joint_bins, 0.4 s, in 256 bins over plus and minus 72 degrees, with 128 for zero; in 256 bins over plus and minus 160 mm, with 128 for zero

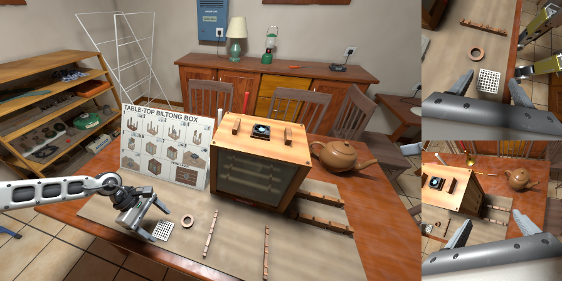R joints 115 105 -89 128 -88 80 15, 359 -399 405, 57 9 -82, 17 -99 0, 90. L joints 61 60 -101 102 -73 45 -81, 332 178 70, -14 -56 -82, -97 26 0, 77. Torso joints 486. Base. Camera 124 4 608, 76 3 -65, 5 -100 0

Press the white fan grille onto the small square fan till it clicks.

128 128 128 128 128 128 128 208 122 122 127 117 130 123 120 178 128 128 128 128
